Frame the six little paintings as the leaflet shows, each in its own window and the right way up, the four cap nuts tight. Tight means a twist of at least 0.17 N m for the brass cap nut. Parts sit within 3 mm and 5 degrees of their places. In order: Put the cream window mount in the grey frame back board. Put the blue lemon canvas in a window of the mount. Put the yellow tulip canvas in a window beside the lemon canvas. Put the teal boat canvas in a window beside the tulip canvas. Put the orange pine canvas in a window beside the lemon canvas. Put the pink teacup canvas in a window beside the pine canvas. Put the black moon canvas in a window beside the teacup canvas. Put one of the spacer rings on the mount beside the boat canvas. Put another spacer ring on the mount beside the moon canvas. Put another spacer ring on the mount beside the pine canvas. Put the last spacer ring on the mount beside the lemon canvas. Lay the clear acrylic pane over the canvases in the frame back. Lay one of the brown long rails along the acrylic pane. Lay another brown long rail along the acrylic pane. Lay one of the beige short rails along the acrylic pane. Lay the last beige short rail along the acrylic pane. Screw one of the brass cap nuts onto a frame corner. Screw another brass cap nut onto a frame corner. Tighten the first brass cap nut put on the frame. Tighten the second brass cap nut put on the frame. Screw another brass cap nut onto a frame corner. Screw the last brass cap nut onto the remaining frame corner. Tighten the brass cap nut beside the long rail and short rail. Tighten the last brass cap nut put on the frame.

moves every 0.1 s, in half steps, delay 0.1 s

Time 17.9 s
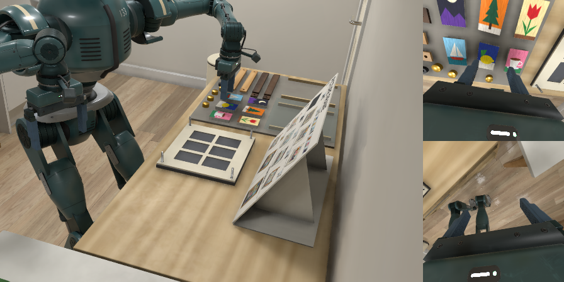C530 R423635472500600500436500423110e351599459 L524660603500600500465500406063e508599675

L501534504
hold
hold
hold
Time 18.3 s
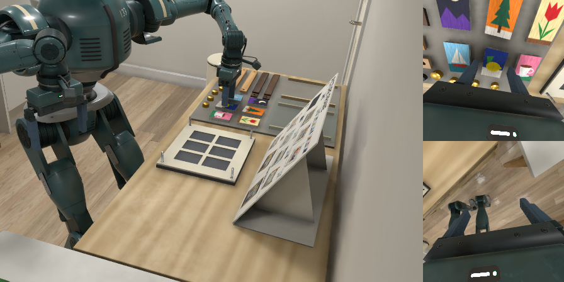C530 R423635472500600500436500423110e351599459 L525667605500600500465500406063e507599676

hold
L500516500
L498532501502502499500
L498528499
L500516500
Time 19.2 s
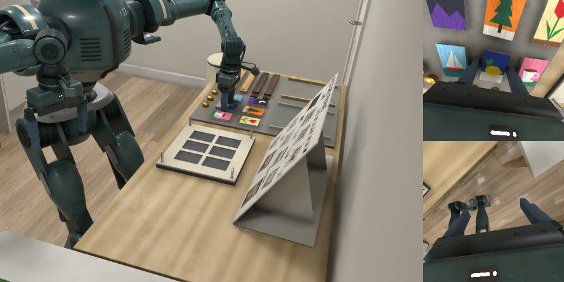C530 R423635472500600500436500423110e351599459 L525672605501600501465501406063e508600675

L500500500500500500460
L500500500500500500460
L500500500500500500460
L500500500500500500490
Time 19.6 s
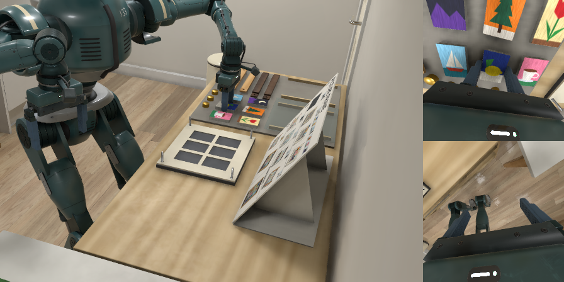C530 R423635472500600500436500423110e351599459 L525672605501600501465501406049e508600675

L500500500500500500490
L500500500500500500490
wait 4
L500472500
L501444496
L500436477
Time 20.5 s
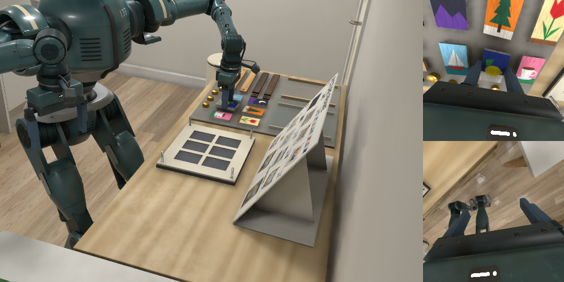C530 R423635472500600500436500423110e351599459 L525668605501600501465501406049e508599676

L498444453501498502500
L498466424
L499488403500498500500e570534415
L499500395500496500500
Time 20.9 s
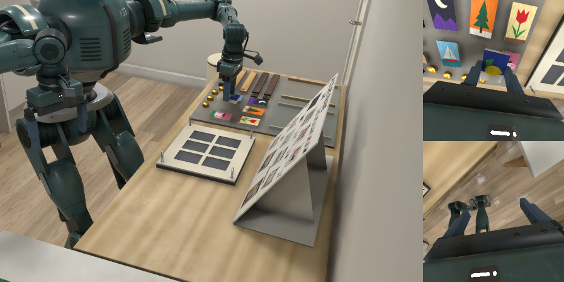C530 R423635472500600500436500423110e351599459 L525659593500600501466501406049e514603669

L500500392
L498502393500498500500
L498500393499498498500
L498500393499496498500
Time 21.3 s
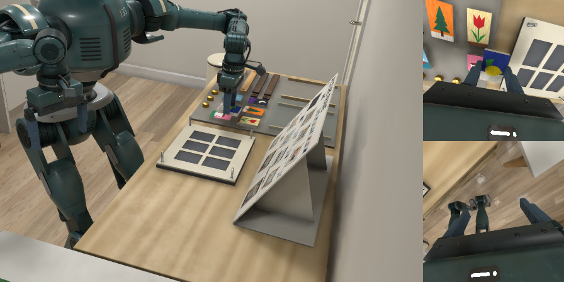C530 R423635472500600500436500423110e351599459 L525659567500600502468502405049e529611640

L499502395
L499512405
L499522419498498501500
L499534451
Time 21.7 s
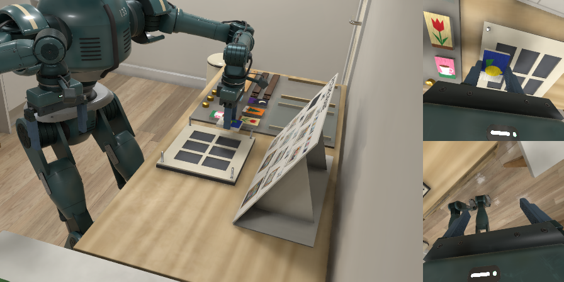C530 R423635472500600500436500423110e351599459 L524660548500600502469502405049e532614623

L499542482e498510484
L501530498499500498500
hold
hold
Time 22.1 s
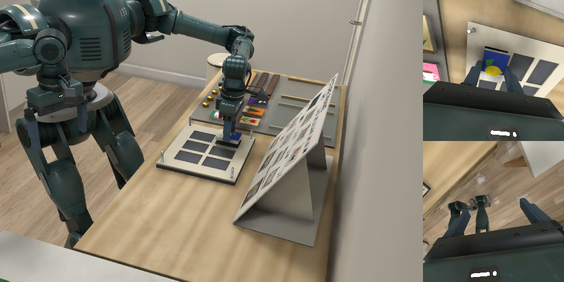C530 R423635472500600500436500423110e351599459 L524667543501600502470502405049e531616617

hold
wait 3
L499508502
L499516502498500501500
L501518502
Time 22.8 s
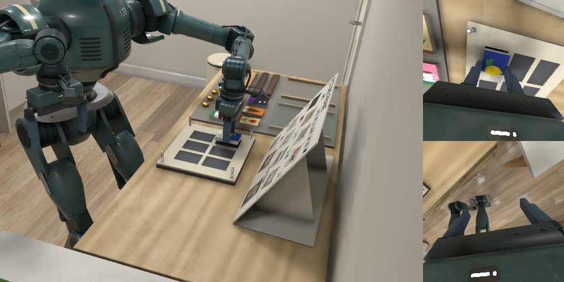C530 R423635472500600500436500423110e351599459 L524668544501600501470502405049e531617617

L502514499
L502512499
L500510500
L498506501
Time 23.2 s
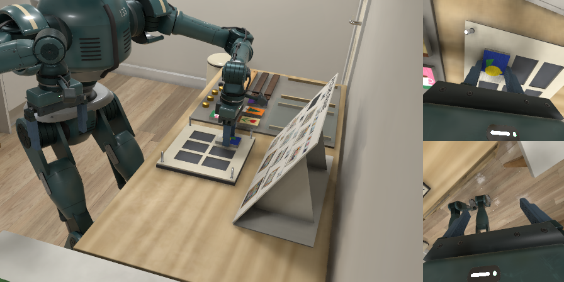C530 R423635472500600500436500423110e351599459 L524671544500600501470501405049e531618618

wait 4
L500502500500500500514
L500502500500500500505
hold
hold
hold
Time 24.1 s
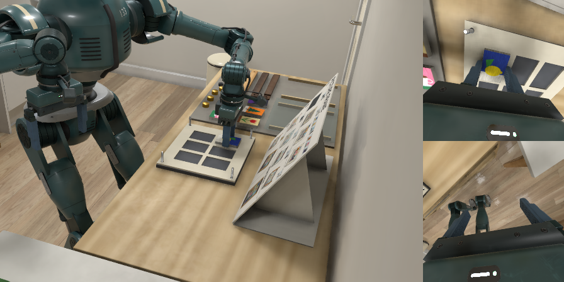C530 R423635472500600500436500423110e351599459 L524671544501600501470501405049e531618618

hold
hold
hold
L500472500
L501442504
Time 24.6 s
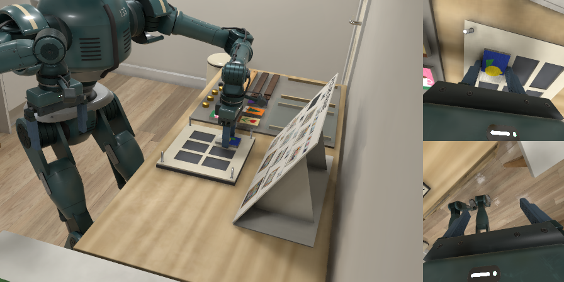C530 R423635472500600500436500423110e351599459 L524671544500600501470501405054e531618618

L512430520
L522438544501498502509
L536462571
L547488591
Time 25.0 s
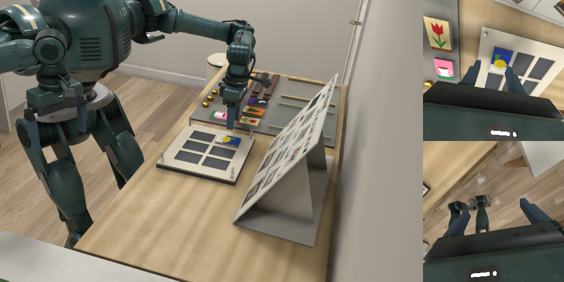C530 R423635472500600500436500423110e351599459 L528658550500600501471501404059e532613622

L549500599500498500500
L549504599
L544514588500498500500
L536530573
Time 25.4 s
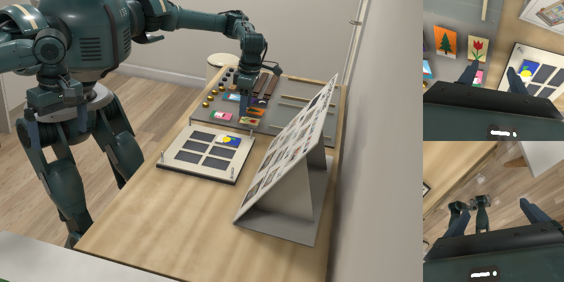C530 R423635472500600500436500423110e351599459 L538658571500600500472500404063e528610643

L524542543e485494535
L509548518
L501532504
L500512500
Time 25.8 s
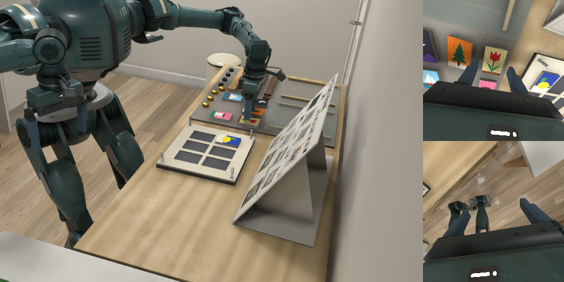C530 R423635472500600500436500423110e351599459 L542667579500600500472500404063e525609652

hold
hold
hold
L501516498500498500500
L501530498
